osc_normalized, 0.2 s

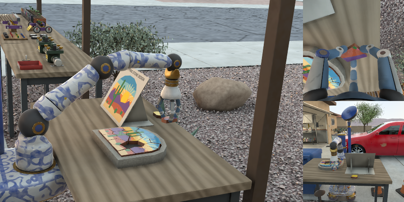R 660 57 75, 0 -1 -100, 69 -72 0, 38, tips 0 -26 146, 23 13 145, -24 14 146. Base. Camera -183 -1535 709, 41 86 -30, 91 -41 6

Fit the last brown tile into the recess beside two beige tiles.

[-0.099, -0.123, 0.032, 0.000, -0.001, 0.007, 0.68, 0.000, 0.000, 0.000, 0.000, 0.000, 0.000, 0.000, 0.000, 0.000, 0.000, 0.000, 0.000]
